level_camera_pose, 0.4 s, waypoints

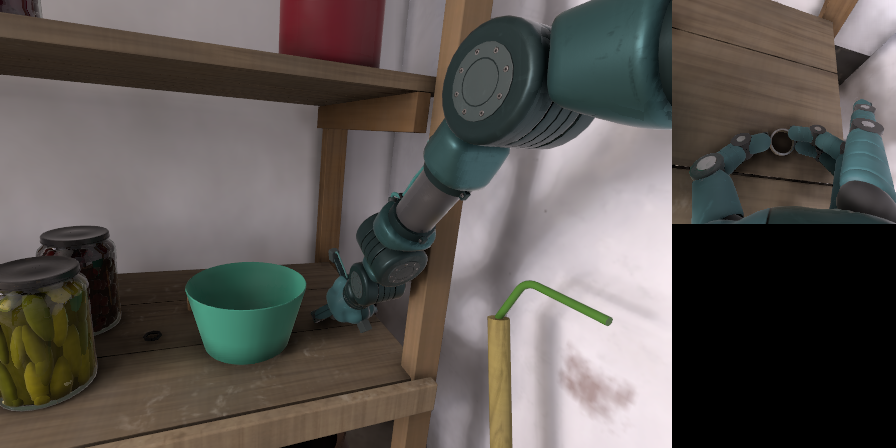R 28 389 741, -23 62 75, 86 -23 46, 23, tips 0 -25 129, 35 85 143, 12 12 129, -12 21 132, -35 88 141. Camera 406, 2 25 97, 100 -7 0
R507597435477562575586477546023t500500500i500500500m500500500r500500500l500500500

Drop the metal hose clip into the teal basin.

R507594435482573565586480546041t500493500i500516488m500515501r500508499l500513490
